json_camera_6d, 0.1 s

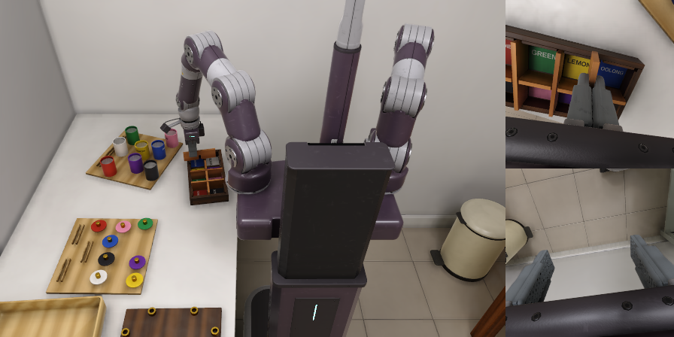R 445 -31 1480, -1 75 67, -100 0 -1, 94. L -218 -58 1525, -2 75 66, -22 -64 73, 5. Base. Camera 1072, 1 -74 -67
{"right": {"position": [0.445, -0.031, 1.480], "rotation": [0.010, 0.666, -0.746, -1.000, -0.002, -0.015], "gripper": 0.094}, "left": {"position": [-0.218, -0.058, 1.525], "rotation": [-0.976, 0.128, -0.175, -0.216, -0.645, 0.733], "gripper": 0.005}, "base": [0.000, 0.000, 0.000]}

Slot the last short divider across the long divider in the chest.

{"right": {"position": [0.445, -0.031, 1.480], "rotation": [0.010, 0.666, -0.746, -1.000, -0.002, -0.015], "gripper": 0.094}, "left": {"position": [-0.205, -0.066, 1.536], "rotation": [-0.986, 0.100, -0.134, -0.167, -0.653, 0.738], "gripper": 0.000}, "base": [0.000, 0.000, 0.000]}
